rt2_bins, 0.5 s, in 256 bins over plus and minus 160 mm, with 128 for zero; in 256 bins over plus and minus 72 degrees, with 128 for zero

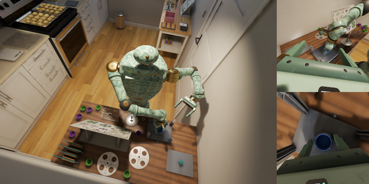R 414 214 45, 29 17 -94, 48 -88 -1, 70. L 312 336 259, 66 -66 -34, -75 -61 -27, 110. Base. Camera 786 -34 1164, -56 2 -83, -8 99 7

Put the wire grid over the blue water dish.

0 128 126 147 128 128 128 85 128 128 128 128 128 128 0 128 128 128
